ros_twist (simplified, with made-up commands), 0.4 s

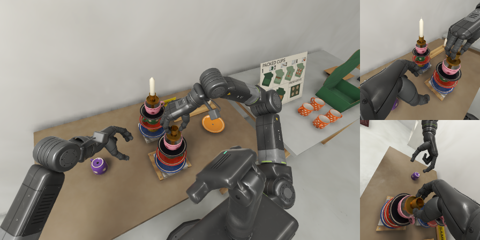R 462 -44 268, 0 0 -100, 44 90 0, 28, tips 15 26 124, 24 68 125, 6 68 125, -10 40 66, -21 39 60. L 490 133 251, -29 -50 -82, -87 50 0, 60, tips 15 -9 124, 24 -84 126, 7 -84 125, -10 -41 66, -21 -39 59. Base. Camera 158 210 786, 48 -43 -76, -57 -81 10

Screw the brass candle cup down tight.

right_twist: {linear: {x: 0.001, y: 0.001, z: 0.000}, angular: {x: 0.01, y: -0.01, z: -0.86}}
right_gripper: {position: 0.010}
right_thumb: {thumb_x: 0.000, thumb_y: 0.005, thumb_z: 0.000}
right_index: {index_x: -0.002, index_y: 0.000, index_z: 0.001}
right_middle: {middle_x: 0.000, middle_y: -0.003, middle_z: -0.001}
right_ring: {ring_x: 0.000, ring_y: 0.000, ring_z: 0.000}
right_little: {little_x: 0.000, little_y: 0.000, little_z: 0.000}
left_twist: {linear: {x: -0.001, y: 0.000, z: 0.001}, angular: {x: 0.00, y: 0.00, z: 0.00}}
left_gripper: {position: 0.060}
left_thumb: {thumb_x: 0.000, thumb_y: 0.000, thumb_z: 0.000}
left_index: {index_x: 0.000, index_y: 0.000, index_z: 0.000}
left_middle: {middle_x: 0.000, middle_y: 0.000, middle_z: 0.000}
left_ring: {ring_x: 0.000, ring_y: 0.000, ring_z: 0.000}
left_little: {little_x: 0.000, little_y: 0.000, little_z: 0.000}
cmd_vel: {linear: {x: 0.000, y: 0.000}, angular: {z: 0.000}}
